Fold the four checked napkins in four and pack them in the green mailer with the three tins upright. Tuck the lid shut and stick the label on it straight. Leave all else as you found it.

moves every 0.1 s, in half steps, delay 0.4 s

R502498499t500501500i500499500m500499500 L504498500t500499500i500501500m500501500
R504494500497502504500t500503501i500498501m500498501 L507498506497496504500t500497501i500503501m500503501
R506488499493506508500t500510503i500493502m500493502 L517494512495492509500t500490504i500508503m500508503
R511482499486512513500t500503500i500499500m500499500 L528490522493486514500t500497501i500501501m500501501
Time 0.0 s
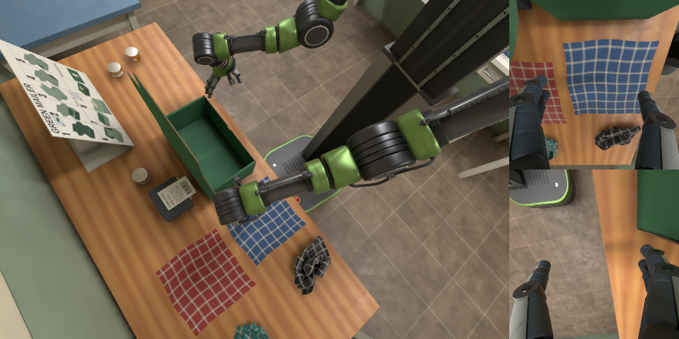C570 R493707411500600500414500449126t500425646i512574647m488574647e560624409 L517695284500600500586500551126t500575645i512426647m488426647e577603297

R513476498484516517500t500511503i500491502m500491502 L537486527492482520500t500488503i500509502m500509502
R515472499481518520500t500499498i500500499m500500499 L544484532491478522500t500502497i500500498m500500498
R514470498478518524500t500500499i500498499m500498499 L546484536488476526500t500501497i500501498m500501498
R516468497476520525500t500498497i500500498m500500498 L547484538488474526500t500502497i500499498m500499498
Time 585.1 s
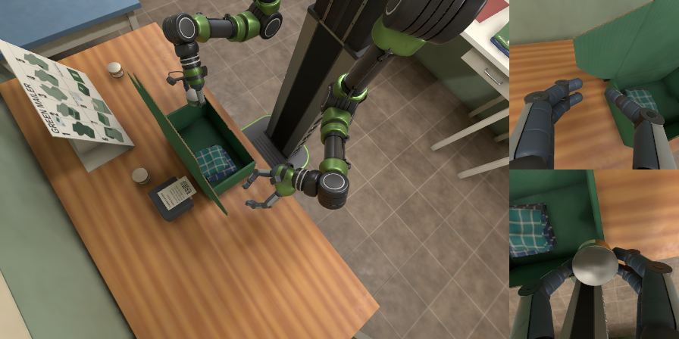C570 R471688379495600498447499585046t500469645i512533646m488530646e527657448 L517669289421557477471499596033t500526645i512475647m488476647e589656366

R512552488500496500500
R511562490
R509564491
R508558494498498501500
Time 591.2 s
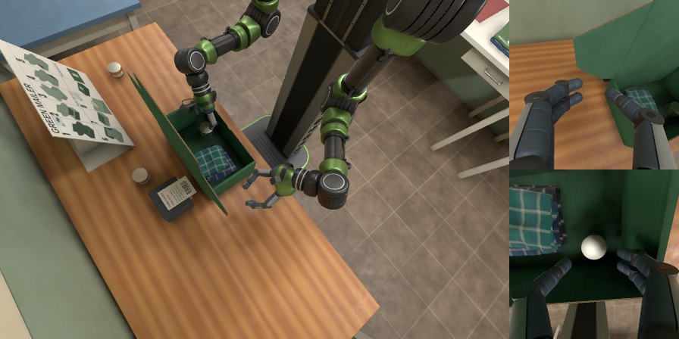C570 R476701371494600496441500581067t500457645i512541647m488542647e527656450 L517669289421557477471499596033t500526645i512475647m488476647e589656366

R456478538495512509500
R443484552495514509500t500498500i500502500m500503500
R430488566495516509500m500502500
R417492577494516512500t500498500i500503500m500502500
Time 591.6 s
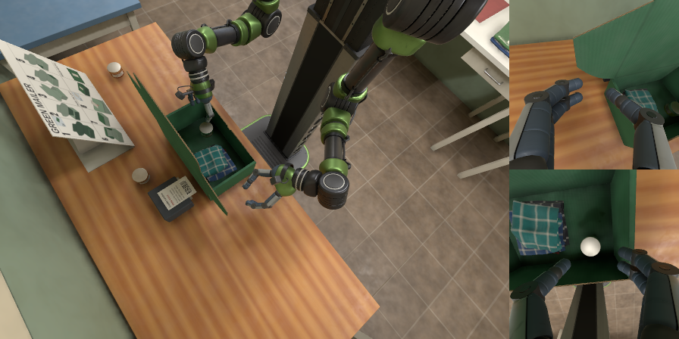C570 R473691373490599493444500583070t500456645i512543647m488543647e528656450 L517669289421557477471499596033t500526645i512475647m488476647e589656366

R409494588494516512500i500502500
R402494593494516512500t500498500i500502500m500502500
R399496594496514511500
R398496593498514510500t500498500i500502500m500502500
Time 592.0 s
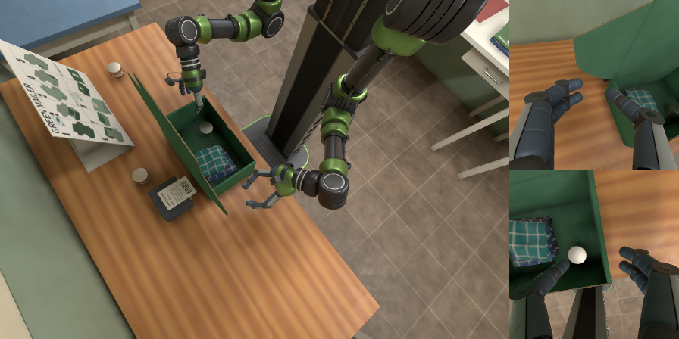C570 R461689382484598491451500587074t500454645i512545647m488545647e531656449 L517669289421557477471499596033t500526645i512475647m488476647e589656366

R399498586499510507500
R402500582500508504500t500498500i500502500m500502500
R401504576
R400508574501504502500
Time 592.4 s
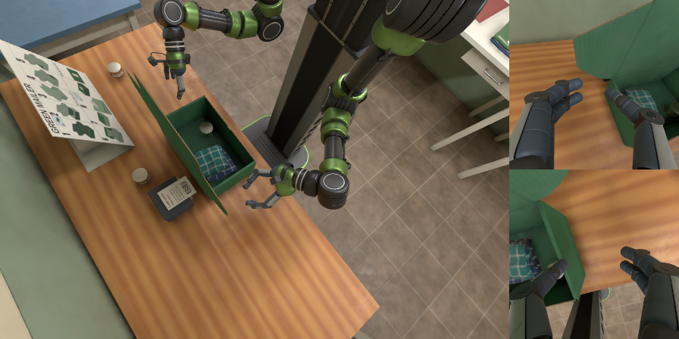C570 R445688397478597489458501591077t500452645i512546647m488546647e529657445 L517669289421557477471499596033t500526645i512475647m488476647e589656366

R396514571i500501500
R394518570t500499500i500501500m500501500
R393522568502502499500
R394524566i500501500m500501500
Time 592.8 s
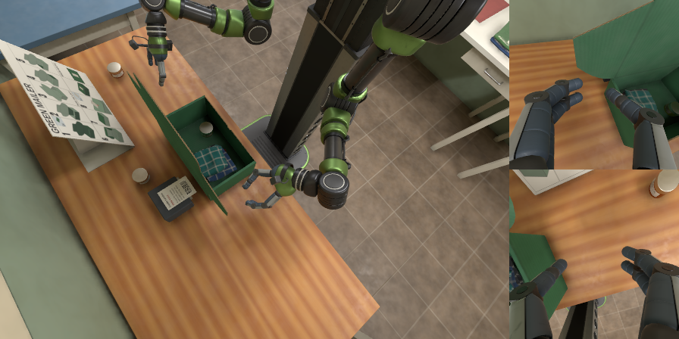C570 R428689410476596489462501592080t500451645i512548647m488548647e518657441 L517669289421557477471499596033t500526645i512475647m488476647e589656366

R396528560502504499500
R399530557t500499500i500501500m500501500
R406530553i500501500
R414530547t500499500m500501500
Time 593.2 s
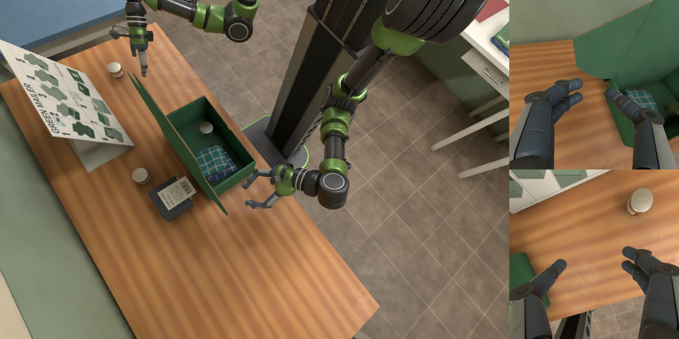C570 R410692422476597490463501593081t500450645i512549647m488548647e501655442 L516669289421557477471499596033t500526645i512475647m488476647e589656366

R427532541i500501500
R437532534
R447534527
R455534521502500499500
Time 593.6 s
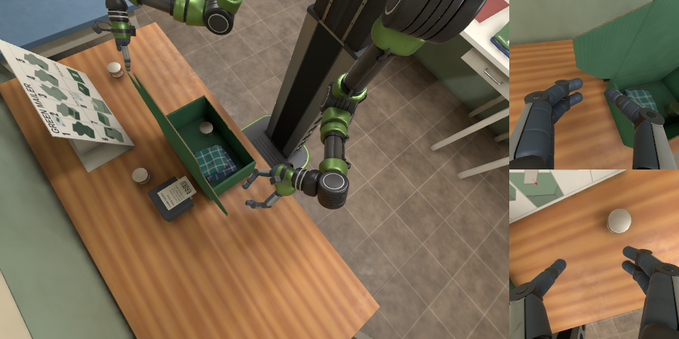C570 R393698431477597490464500593083t500449645i512549647m488549647e486651445 L516669289421557477471500596033t500526645i512475647m488476647e589656366

R462536518
R466536516
R473534513502498499500
R478528510
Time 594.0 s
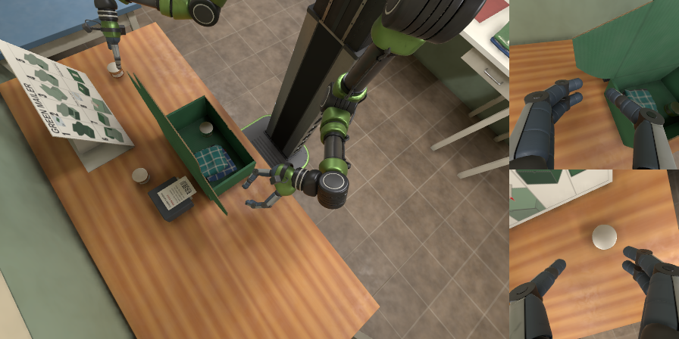C570 R383704436477597491464500593083t500449645i512550647m488549647e476646447 L516669289421557477471500596033t500526645i512475647m488476647e589656366

R487516506
R497508504500500500500
R501500502
hold
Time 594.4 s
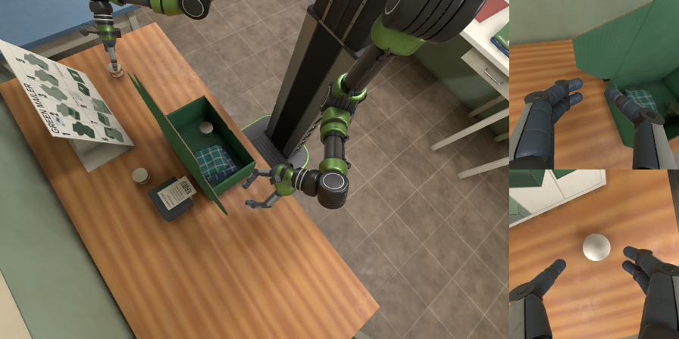C570 R378710438478597491463500593083t500449645i512550647m488549647e468642448 L516669289421557477471500596033t500526645i512475647m488476647e589656366

hold
hold
hold
R504498498
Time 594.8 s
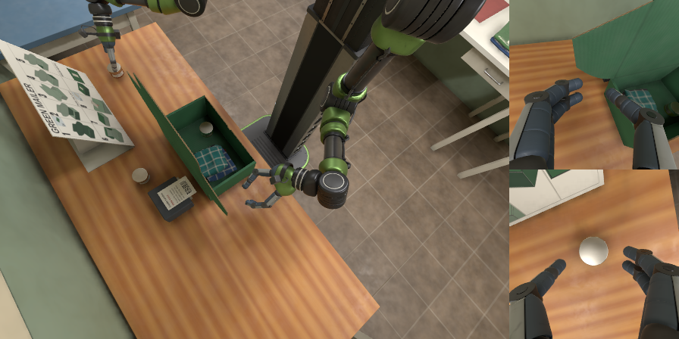C570 R377711439478597491463500593083t500449645i512550647m488549647e467641449 L516669289422557477471500596033t500526645i512475647m488476647e589656366

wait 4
R502510499i500499500
R499522498t500501500i500501500
R499538498t500505500i500497500m500498500
R497546499t500502500i500498500
R497550499t500505500i500496500m500497500
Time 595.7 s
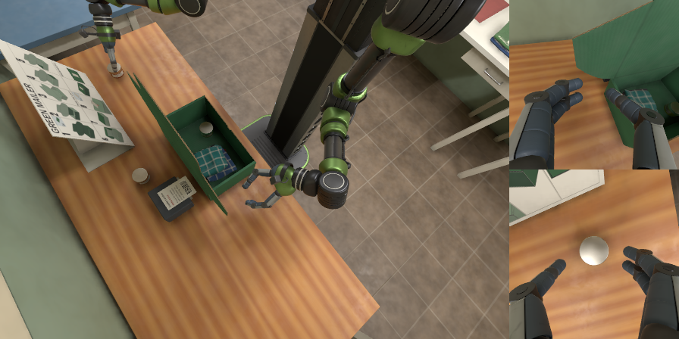C570 R377711439478597491463500593083t500449645i512550647m488549647e467641449 L516669289421557477471500596033t500526645i512475647m488476647e589656366

R496550500t500501500i500498500
R497544499t500504500i500498500
R497534499t500499500
R502522499
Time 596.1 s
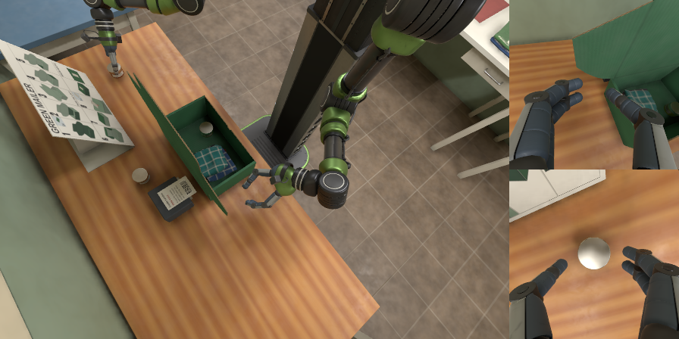C570 R376718438478597491463500593079t500452645i512548647m488548647e464639449 L516669289421557477471500596033t500526645i512475647m488476647e589656366

hold
hold
hold
hold
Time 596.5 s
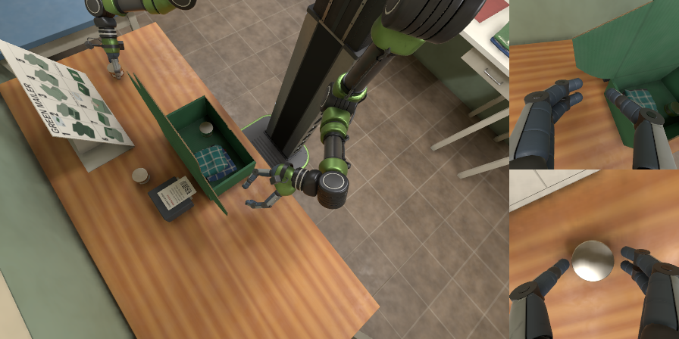C570 R375725438478597491463500593075t500454645i512546647m488547647e459635450 L516669289422557477471500596033t500526645i512475647m488476647e589656366

Rt500509500i500492500m500492500
Rt500512500i500488500m500489500
Rt500512500i500488500m500489500
Rt500512500i500488500m500488500
Rt500502500i500498500m500498500
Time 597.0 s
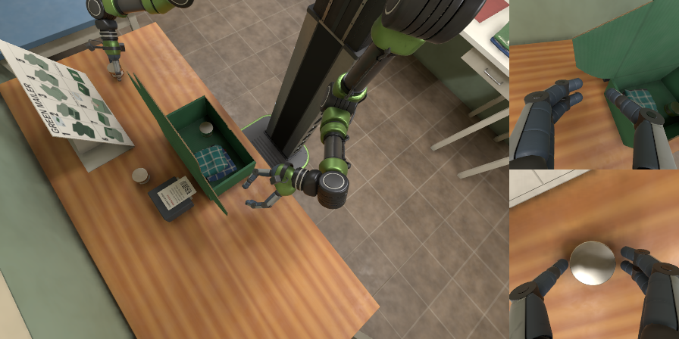C570 R376726438478597491463500593076t500453645i512546647m488546647e459635450 L516669289421557477471500596033t500526646i512475647m488476647e589656366

Rt500507499i500495499m500494499
Rt500512497i500490498m500492498
Rt500516496i500487497m500489497
Ri500486497
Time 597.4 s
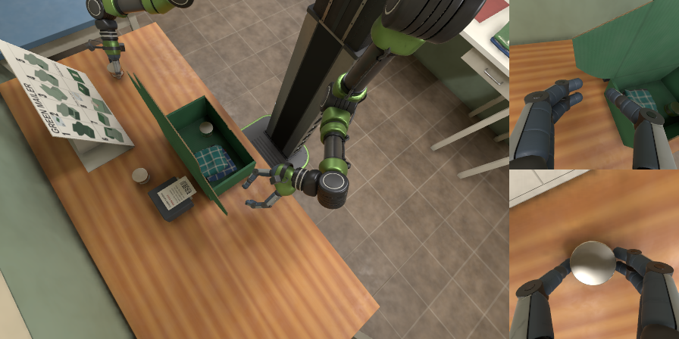C570 R376726438478597491463500593050t500467645i512533647m488533647e459635450 L516669289422557477471500596033t500526645i512475647m488476647e589656366

Rt500516496i500484496m500488497
Ri500484497m500489498
hold
hold
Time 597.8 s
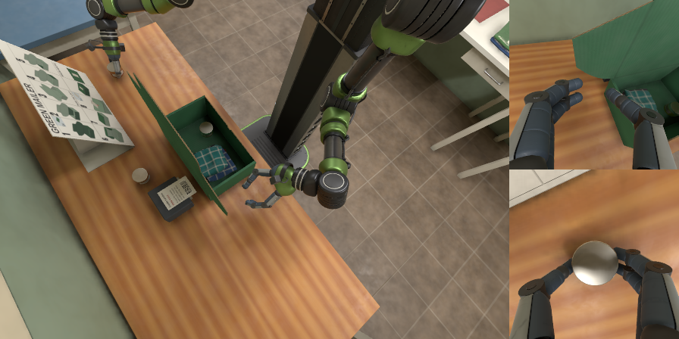C570 R376726438478597491463500593046t500469645i512533647m488531646e459635450 L516669289422557477471500596033t500526645i512475647m488476647e589656366

R504486500
R508474498
R513462498
R514456498
R516450497
R518450496
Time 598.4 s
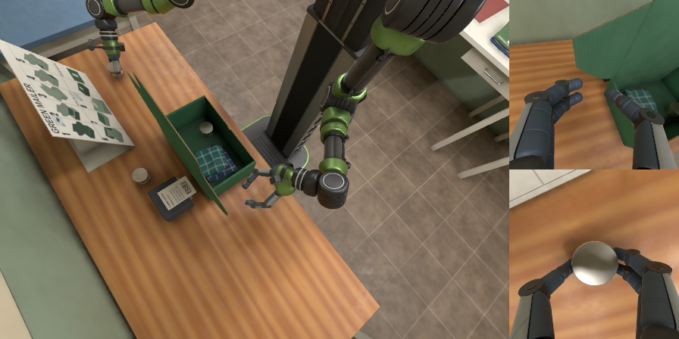C570 R376725438478597491463500593046t500469645i512533647m488531646e460636449 L516669289422558477471500596033t500526645i512475647m488476647e589656366

R527452492
R535452486
R550454474
R563454464
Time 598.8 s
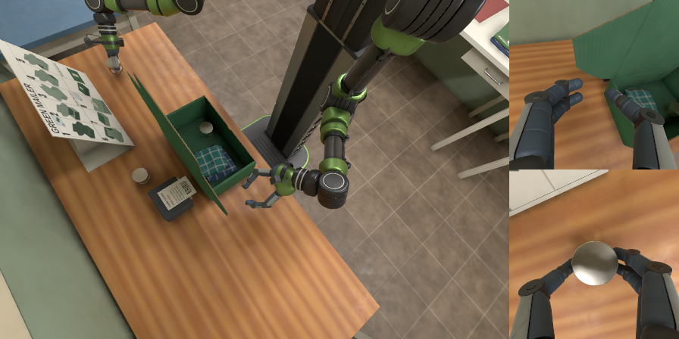C570 R378718438478597491463500593046t500469645i512533647m488531646e467641448 L516669289422557477471500596033t500526645i512475647m488476647e589656366

R576454455
R586454448
R592456443
R595456439
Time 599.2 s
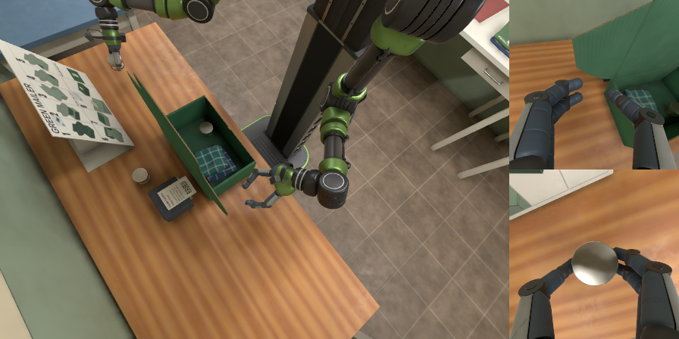C570 R385710434478597491463500593046t500469645i512533647m488531646e476647446 L516669289422558477471500596033t500526645i512475647m488476647e589656366

R593458440
R592458441
R589460445
R587458445499498498500
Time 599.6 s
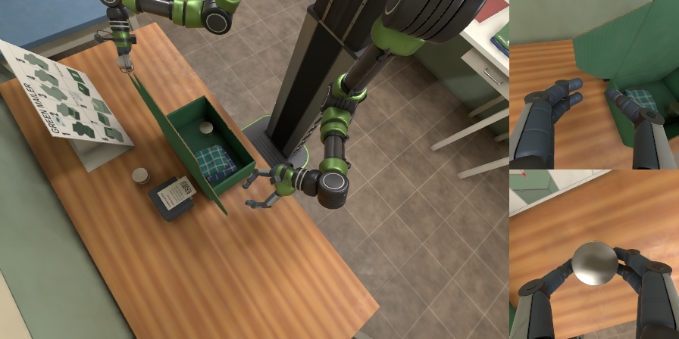C570 R399703425477597492463500593046t500469645i512533647m488531646e492653443 L516669289422557477471500596033t500526645i512475647m488476647e589656366

R587458445499496498500
R589458445499492498500
R588460443498492501500
R587464441498490501500
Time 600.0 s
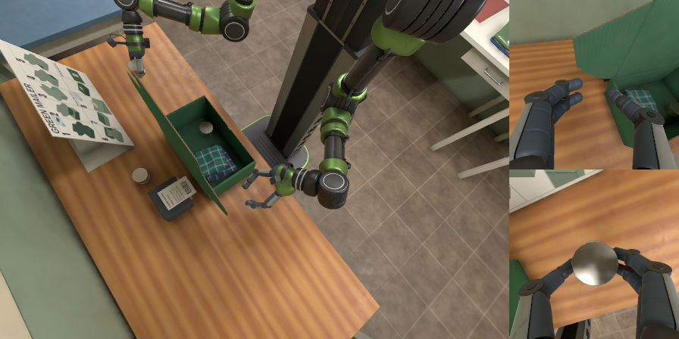C570 R414696416477597492463499593046t500469645i512533647m488531646e505656441 L516669289421557477471500596033t500526645i512475647m488476647e589656366

R584472438500490500500
R577480435500490500500
R575488429499490498500
R574494423497490499500
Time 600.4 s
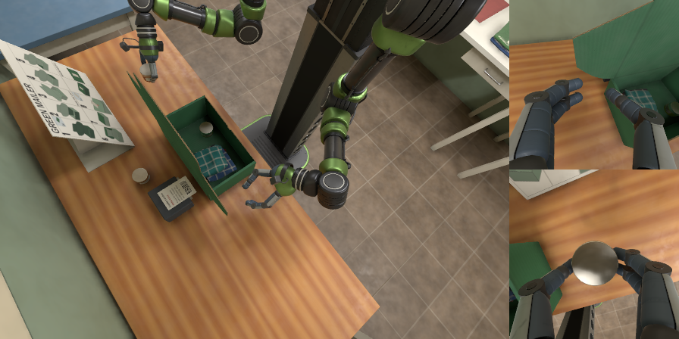C570 R428690406478597490459500591046t500469645i512533647m488531646e516657441 L516669289421557477471499596033t500526646i512475647m488476647e589656366

R575496416497488499500
R577498410500488500500
R578500408500486500500
R577502410500486500500
